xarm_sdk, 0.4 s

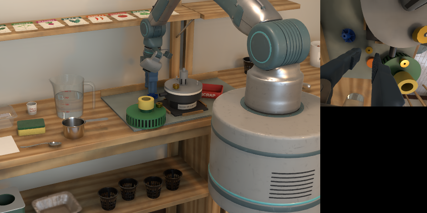R 653 250 84, 1 0 -100, -99 -10 -1, 33. Base. Camera -1252 515 867, 90 -14 -41, -15 -99 2
arm.set_servo_cartesian([652.9, 249.7, 84.2, -179.6, 0.2, -84.0])
arm.set_gripper_position(315)
base.move(0.0, 0.0, 0.0)

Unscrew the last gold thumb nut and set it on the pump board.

arm.set_servo_cartesian([649.7, 243.5, 141.0, -180.0, 0.3, -100.1])
base.move(-0.2, 0.0, 0.0)
